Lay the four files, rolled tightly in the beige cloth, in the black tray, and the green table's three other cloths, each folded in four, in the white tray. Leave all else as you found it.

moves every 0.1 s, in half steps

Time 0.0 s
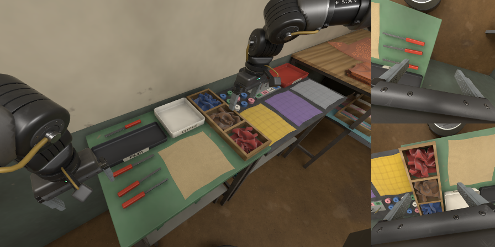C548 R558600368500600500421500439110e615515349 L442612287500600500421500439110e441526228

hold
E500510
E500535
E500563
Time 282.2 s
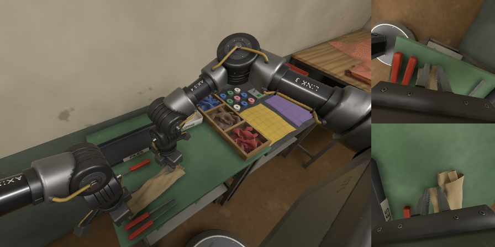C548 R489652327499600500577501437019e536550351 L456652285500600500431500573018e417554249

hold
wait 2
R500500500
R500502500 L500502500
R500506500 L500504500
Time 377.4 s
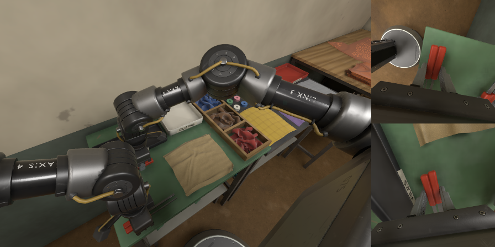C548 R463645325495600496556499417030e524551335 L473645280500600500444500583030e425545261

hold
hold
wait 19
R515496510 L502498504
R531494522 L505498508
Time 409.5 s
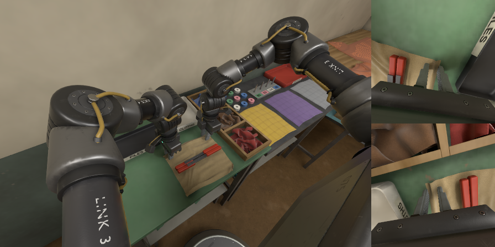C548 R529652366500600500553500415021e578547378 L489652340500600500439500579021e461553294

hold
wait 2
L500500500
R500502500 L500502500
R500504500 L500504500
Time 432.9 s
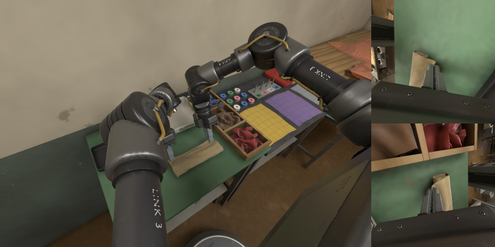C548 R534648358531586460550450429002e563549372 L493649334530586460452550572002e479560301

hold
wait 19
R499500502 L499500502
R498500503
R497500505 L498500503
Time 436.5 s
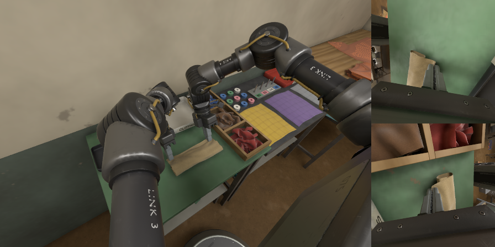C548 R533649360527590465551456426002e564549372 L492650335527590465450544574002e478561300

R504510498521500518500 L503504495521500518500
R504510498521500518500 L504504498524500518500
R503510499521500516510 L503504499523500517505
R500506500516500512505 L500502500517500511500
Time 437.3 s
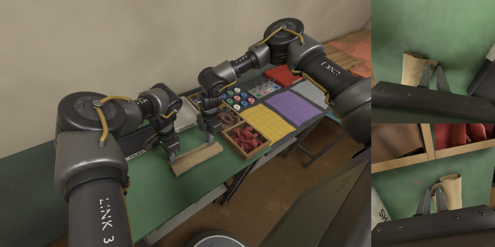C548 R533651360512598485556481420013e575547377 L492652336512598485444519581013e462556294

R498500503503500502503 L498500503503500502503
R498500503503500502500 L498500503503500502500
R496500502502500504500 L498500503503500502500
R496500502502500504500 L498500503503500502500
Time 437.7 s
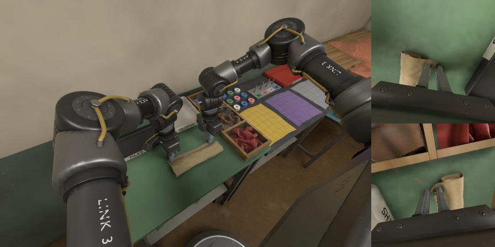C548 R532651361510599487557484419016e575547377 L491651336510599487444516581016e462556294

R498500503503500502506 L499500502503500502506
R499498502505500503500 L499498502505500503500
R500494500505500503505 L500494500505500503505
R500484500505500503500 L501486498505500503500
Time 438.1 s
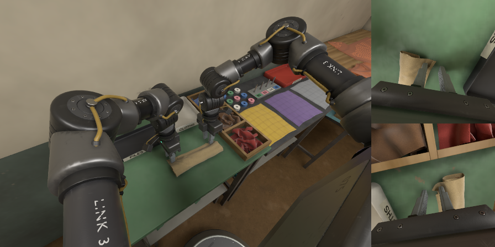C548 R532651361508599490557487419027e576547377 L491651337509599490444513582027e460555294

R501476498505500503504 L502480497504500505505
R502470497504500505500 L500472496504500505500
R506470494505500503514 L504470493505500503513
R511470486507500504500 L515472484507500504500
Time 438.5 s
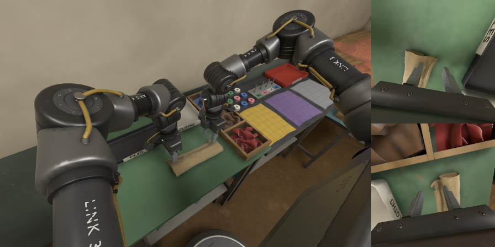C548 R533645360505600494557492418045e579542377 L492645336505600494443508582045e459551292

R520476472508502505521e518476502 L527478472508502505521
R532482457509504508500e521478501 L539482458507502507500
R539486447507506507500 L546486451507502507500
R529492462 L534494465505502503500
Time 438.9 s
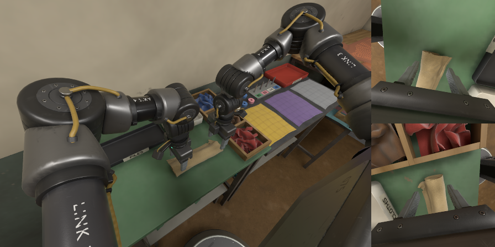C548 R539641351500600500555500417066e583538378 L500642327501600500444500583066e457548291

R510496488502502501500
hold
hold
hold
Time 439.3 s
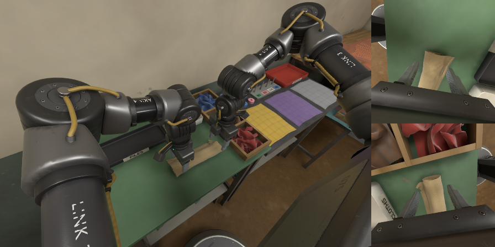C548 R540641351500600500555500416066e583538378 L500642327501600500445500583066e457548291

L502498497
hold
R501500498
hold
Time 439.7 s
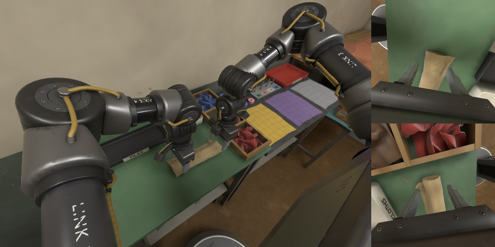C548 R540641351500600500555500416066e583538378 L501642326501600500445500583066e457548291

hold
hold
R501504498 L500502500
R500508500500500500497 L500508500500500500497
R498514499 L500514500
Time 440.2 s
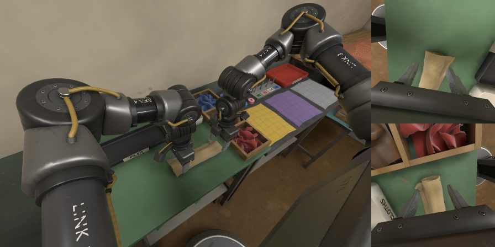C548 R540642351500600500555500416064e583539378 L501642326501600500445500583066e457548291

R498520499 L500520500499502502500
R500526500 L503524499501502503497
R500528500 L503526499e510512506
R500526500 L500524500
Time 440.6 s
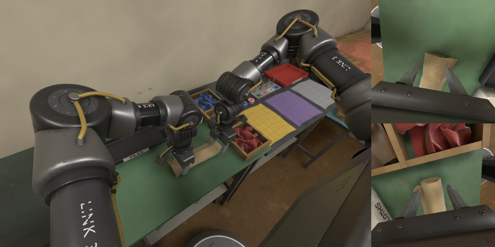C548 R540647351500600500555500416063e582543378 L501647326500600500445499584063e458551292

R500526500500500500497 L498524499500500500497
R500522500 L501520498
R498516499 L503516499500502500500
R500510500
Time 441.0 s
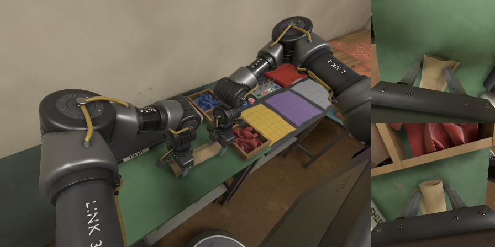C548 R540651351500600500555500416060e581547379 L501652326500600500446500584060e459554293

hold
hold
L498500499500500500497
R498500499500500500497
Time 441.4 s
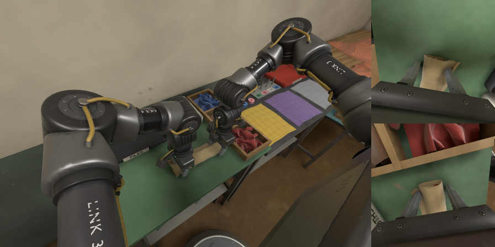C548 R540652351500600500555500416060e581547379 L501652326500600500446500584057e459554293

L500502500
R501500498500500500495
L501500498
R500500500
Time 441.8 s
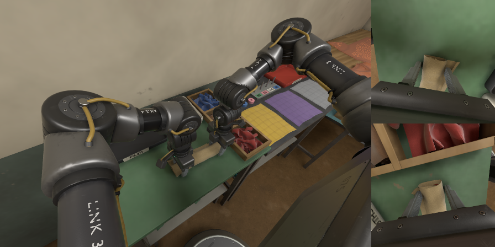C548 R540652351500600500555500416055e581547379 L501652326500600500446500584057e459554293

L500500500500500500497
L500500500
hold
R500500500500500500497
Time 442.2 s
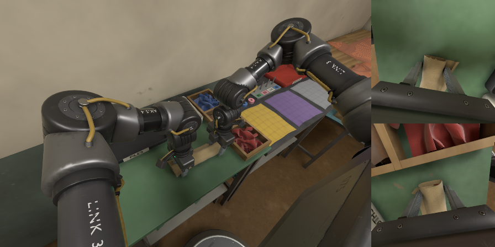C548 R540652351500600500555500416055e581547379 L501652326500600500446500584054e459554293

hold
R501500498500500500494 L500500500500500500495
hold
R500500500500500500497
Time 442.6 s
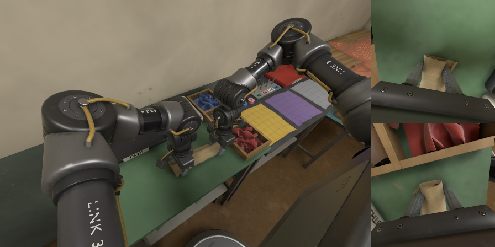C548 R540652350500600500555500416046e581547379 L501652326500600500446500584049e459554293

hold
hold
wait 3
R500500500500500500503
hold
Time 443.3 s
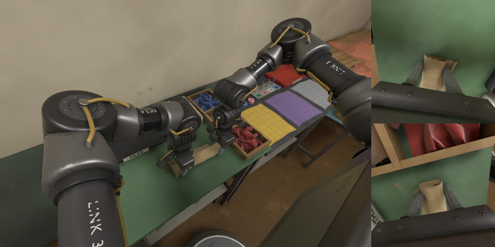C548 R540652351500600500555500416049e581547379 L501652326500600500446500584049e459554293

hold
R501500498500500500497
hold
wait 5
R500500500500500500503
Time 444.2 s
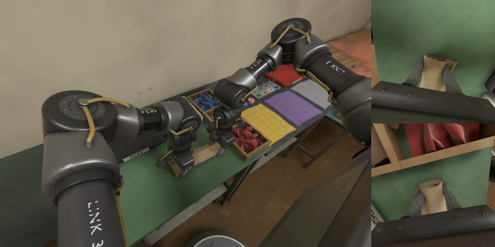C548 R540652350500600500555500416046e581548379 L501652326500600500446500584049e459554293

hold
hold
hold
R500498500500500500497
hold
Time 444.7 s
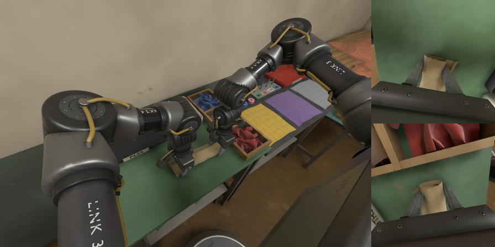C548 R540652351500600500555500416049e581548379 L501652326500600500446500584049e459554293

hold
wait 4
R500500500500500500503
hold
hold
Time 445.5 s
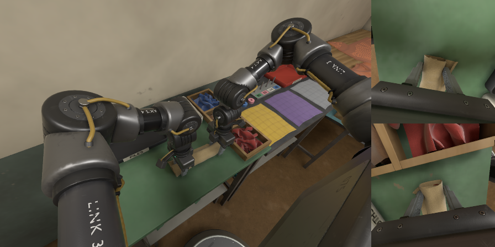C548 R540652351500600500555500416049e581547379 L501652326500600500446500584049e459554293

R500500500500500500497
hold
hold
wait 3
R501500498500500500503
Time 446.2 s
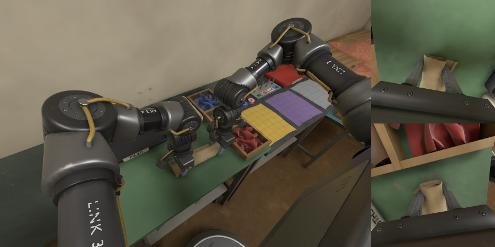C548 R540652351500600500555500416046e581547379 L501652326500600500446500584049e459554293

hold
R500500500
R500500500500500500497
hold
R500500500500500500496
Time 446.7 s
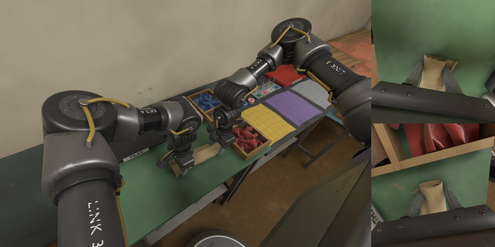C548 R540652351500600500555500416045e581548379 L501652326500600500446500584049e459554293

R500500500500500500509
hold
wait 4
R500500500500500500497 L501500498500500500496
hold
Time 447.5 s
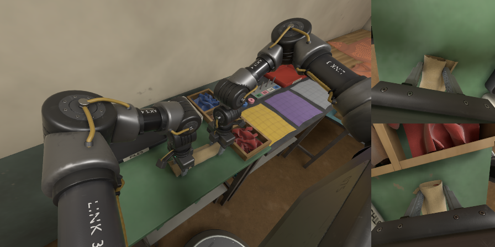C548 R540652351500600500555500416048e581548379 L501652326500600500446500584049e459554293

hold
hold
R500500500500500500497 L500498500500500500497
hold
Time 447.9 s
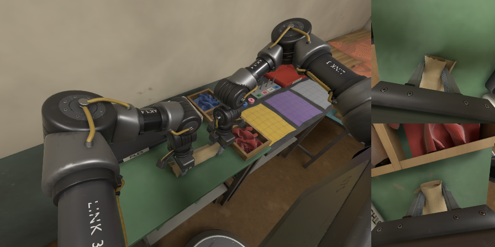C548 R540652351500600500555500416042e581548379 L501652326500600500446500584042e459554293

L500500500
hold
R501498498500500500496 L500500500500500500497
hold
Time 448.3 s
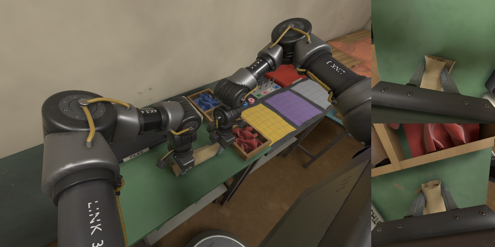C548 R540652351500600500555500416038e581548379 L501652326500600500446500584039e459554293

hold
hold
R498500499501500498497 L500500500500500500497
hold
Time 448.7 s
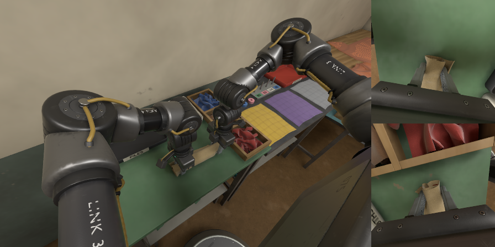C548 R540652350500600500555500416036e581547379 L501652326500600500446500584036e459554293

R500500500500500500500
hold
hold
hold
hold
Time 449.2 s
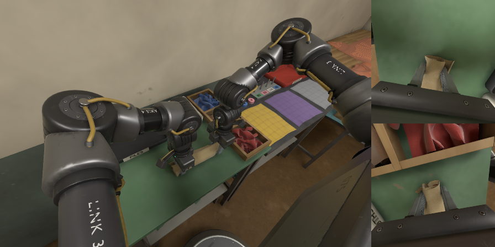C548 R540652351500600500555500416036e581547379 L501652326500600500446500584036e459554293

hold
hold
R499502502
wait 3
R500500500500500500495 L500500500500500500495
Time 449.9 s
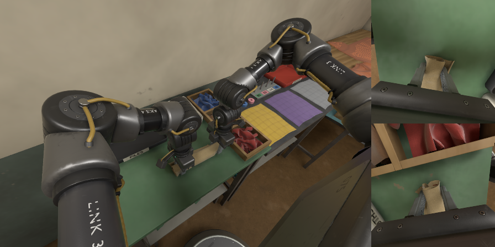C548 R540652351500600500555500416036e581548379 L501652326500600500446500584036e459554293

hold
hold
hold
hold
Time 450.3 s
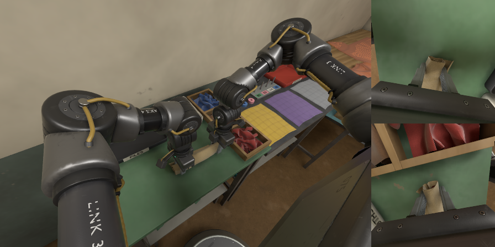C548 R540652351500600500555500416031e581548379 L501652326500600500446500584033e459554293

hold
hold
hold
hold
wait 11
